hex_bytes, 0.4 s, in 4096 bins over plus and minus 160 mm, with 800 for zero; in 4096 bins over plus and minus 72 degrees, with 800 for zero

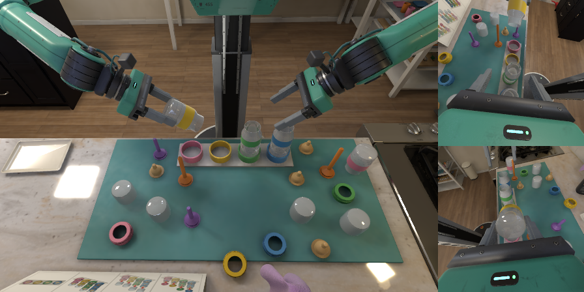R -126 433 434, 79 61 0, -1 1 -100, 58. L 140 443 438, -72 69 2, 2 -1 100, 84. Base. Camera 668, -2 80 60, 100 2 0

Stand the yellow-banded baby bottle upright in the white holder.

A678189C27F59D68008F69147CC7C78049C98073B6800800800
